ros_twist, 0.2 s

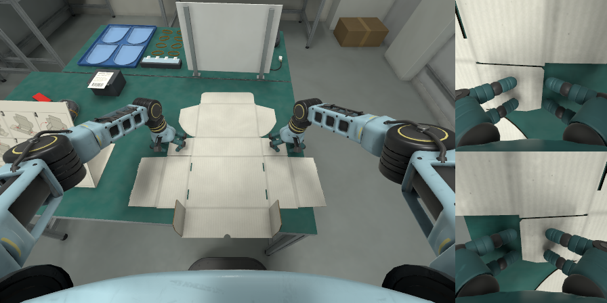R 565 -221 -3, 0 13 -99, 0 99 13, 36, tips 19 -26 110, 19 26 111, -19 26 111, -19 -26 110. L 566 221 -3, -1 -14 -99, 0 99 -14, 36, tips 19 26 110, 19 -26 111, -19 -26 111, -19 26 110. Base. Head 0 57. Camera 122 0 658, 54 0 -84, 0 -100 0

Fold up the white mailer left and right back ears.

right_twist: {linear: {x: 0.000, y: 0.036, z: 0.005}, angular: {x: 0.00, y: 0.00, z: 0.00}}
right_gripper: {position: 0.036}
right_thumb: {thumb_x: 0.000, thumb_y: 0.000, thumb_z: 0.000}
right_index: {index_x: 0.000, index_y: 0.000, index_z: 0.000}
right_middle: {middle_x: 0.000, middle_y: 0.000, middle_z: 0.000}
right_ring: {ring_x: 0.000, ring_y: 0.000, ring_z: 0.000}
left_twist: {linear: {x: 0.001, y: -0.037, z: 0.005}, angular: {x: 0.00, y: 0.00, z: 0.00}}
left_gripper: {position: 0.037}
left_thumb: {thumb_x: 0.000, thumb_y: 0.000, thumb_z: 0.000}
left_index: {index_x: 0.000, index_y: 0.000, index_z: 0.000}
left_middle: {middle_x: 0.000, middle_y: 0.000, middle_z: 0.000}
left_ring: {ring_x: 0.000, ring_y: 0.003, ring_z: 0.005}
cmd_vel: {linear: {x: 0.000, y: 0.000}, angular: {z: 0.00}}
head: {pan: 0.00, tilt: 0.00}
